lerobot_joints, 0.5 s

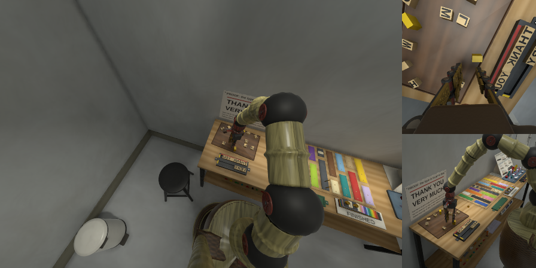R joints -12 25 36 88 0 31 85, 582 114 72, 0 0 -100, -96 -28 0, 33. Torso joints 261. Base. Camera 47 212 959, 52 14 -84, 26 -96 0
{"j1.pos": -11.6, "j2.pos": 25.3, "j3.pos": 35.9, "j4.pos": 88.1, "j5.pos": 0.1, "j6.pos": 30.6, "j7.pos": 85.1, "grip.pos": 25, "t1.pos": 261.3, "forward.pos": 0.0, "left.pos": 0.0, "turn_left.pos": 0.0}

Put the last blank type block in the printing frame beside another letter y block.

{"j1.pos": -12.4, "j2.pos": 43.4, "j3.pos": 25.8, "j4.pos": 65.6, "j5.pos": 0.7, "j6.pos": 44.7, "j7.pos": 67.8, "grip.pos": 25, "t1.pos": 261.3, "forward.pos": 0.2, "left.pos": 0.1, "turn_left.pos": 0.0}
